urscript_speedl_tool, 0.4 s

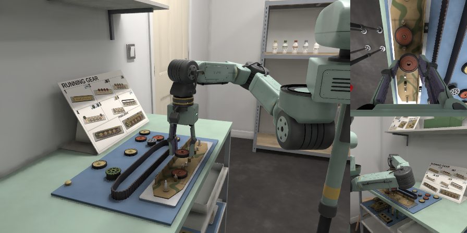R 20 338 747, -1 100 0, -93 -1 36, 47. Base. Camera 417, 0 29 96, 100 1 0

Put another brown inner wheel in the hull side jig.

speedl(in_tool([-0.006, -0.021, 0.026, 0.00, 0.00, 0.00]), a=5)
rq_move(173)
set_base([0.000, 0.000, 0.000])
